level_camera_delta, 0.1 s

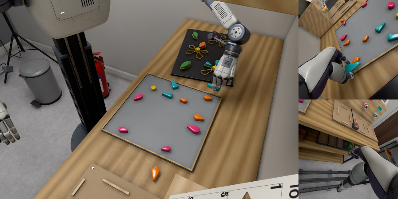R -509 639 476, 0 100 0, 60 0 -80, 96, tips 15 -12 123, 21 106 124, 4 106 125, -13 107 122, -28 104 102. L 278 655 697, 0 100 0, 50 0 86, 12, tips 15 -28 124, 15 -67 125, 7 -44 68, -10 -40 60, -21 -40 54. Base. Camera 724, -1 73 69, 100 2 0

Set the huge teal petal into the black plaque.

R500500500 L529500550500490500488t500493498i501508498m500500498r500500499l500500498 B500500500
